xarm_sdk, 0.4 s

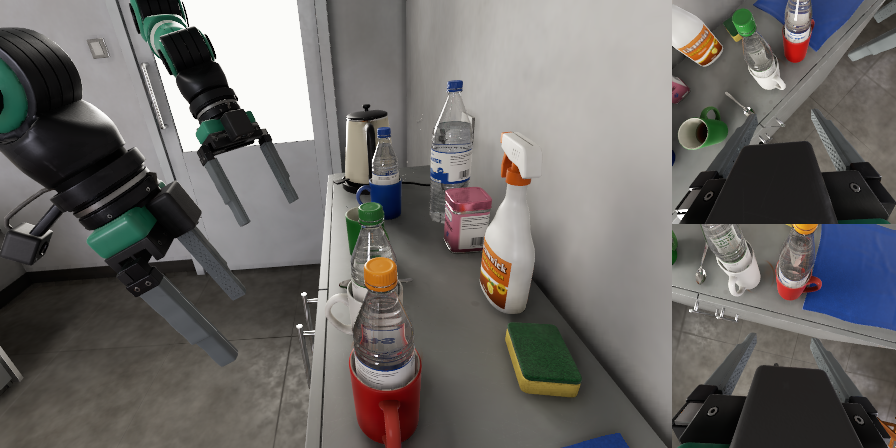R 134 -183 186, 37 6 -93, 15 -99 0, 80. L 139 28 208, 38 -34 -86, -67 -74 0, 80. Base. Camera 264 -449 414, -5 89 -46, 100 1 -10
right.set_servo_cartesian([133.8, -183.0, 185.6, -179.9, -21.9, 8.8])
right.set_gripper_position(850)
left.set_servo_cartesian([139.0, 28.1, 208.4, 179.9, -30.8, -42.1])
left.set_gripper_position(850)
base.move(0.0, 0.0, 0.0)

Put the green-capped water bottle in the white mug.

right.set_servo_cartesian([136.1, -182.9, 185.9, -179.8, -21.9, 8.8])
left.set_servo_cartesian([140.8, 27.6, 208.3, 179.9, -30.9, -42.1])
base.move(2.2, 0.0, 0.0)
